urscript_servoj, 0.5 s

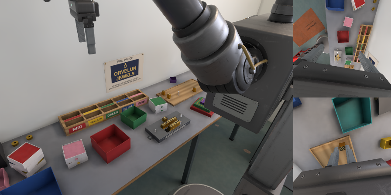R joints 84 59 -124 79 -51 4 -147, 468 -547 61, 0 0 -100, -98 19 0, 22. L joints 157 40 -144 104 -79 44 -151, 446 402 527, 0 0 -100, 96 -27 0, 110. Torso joints 844. Base. Camera -70 665 703, 57 -60 -55, -70 -71 4
servoj([1.4687, 1.0341, -2.1652, 1.3781, -0.8867, 0.0703, -2.5636]) # right
rq_move(204) # right
servoj([2.7482, 0.6921, -2.5047, 1.8187, -1.3805, 0.7753, -2.6313]) # left
rq_move(0) # left
set_torso([0.844])
set_base([0.000, 0.000, 0.0000])

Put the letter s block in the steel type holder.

servoj([1.4088, 1.0037, -2.1625, 1.3262, -0.8394, 0.0784, -2.5620]) # right
rq_move(255) # right
set_base([0.000, 0.000, -0.0001])
